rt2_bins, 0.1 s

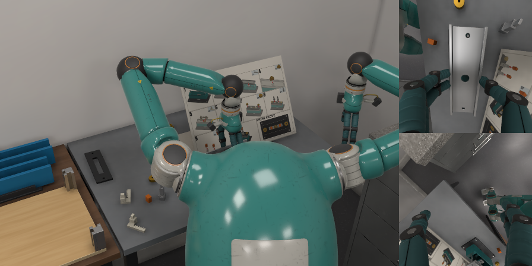R 337 -313 188, -1 0 -100, -98 18 1, 126, tips 0 -75 146, 12 74 147, -12 74 147. L 340 59 111, -1 0 -100, 88 47 -1, 50, tips 0 33 145, 12 -34 146, -12 -34 146. Base. Camera -916 174 1060, 82 -1 -57, -2 -100 0

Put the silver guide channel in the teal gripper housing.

0 128 128 128 128 128 128 0 128 128 128 128 128 128 128 128 128 128 128 126 128 129 127 184 128 128 128 128 128 128 128 128 128 128 128 128
